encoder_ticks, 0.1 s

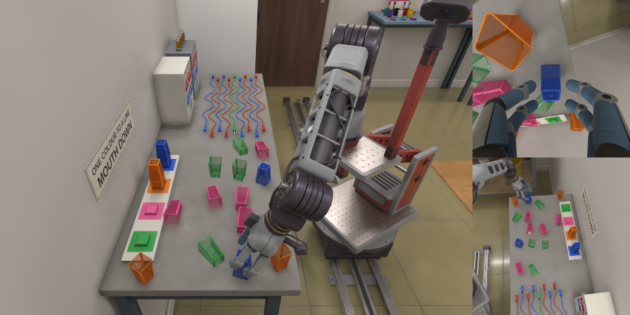R joints -35 49 72 -30 59 9, 927 317 72, 29 -31 -90, 75 67 0, 46, tips 18 -31 147, 18 32 147, -18 31 147, -18 -31 147. Torso joints 382. Base. Camera 1152 667 680, -39 -69 -61, -87 50 0
1649,2605,2872,1712,2719,2149,46,18,-31,147,18,32,147,-18,31,147,-18,-31,147,382,0,0,2048

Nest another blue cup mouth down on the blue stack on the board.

1651,2614,2878,1707,2703,2154,37,18,-26,147,18,27,147,-18,26,147,-18,-25,147,382,0,0,2048
